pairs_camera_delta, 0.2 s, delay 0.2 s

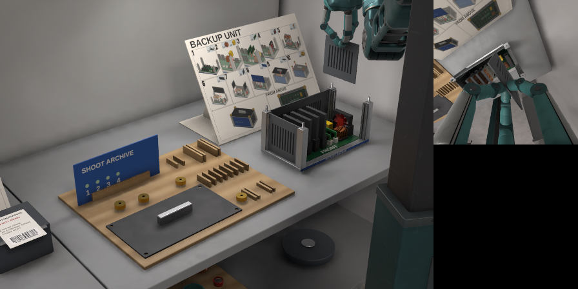R 328 -269 1679, 3 89 46, 93 14 -34, 0, tips 0 -6 147, 9 5 149, -6 3 148. Base. Camera 816, -1 -89 -46

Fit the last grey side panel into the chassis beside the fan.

position x=+36 y=+27 z=+26 rotation rx=+0.2 ry=+0.4 rz=-0.2 grip=+18 thumb thumb_x=+0 thumb_y=+16 thumb_z=-11 index index_x=-28 index_y=-16 index_z=-23 middle middle_x=+25 middle_y=-14 middle_z=-21 | base forward=+0 left=+0 turn_left=+0.0
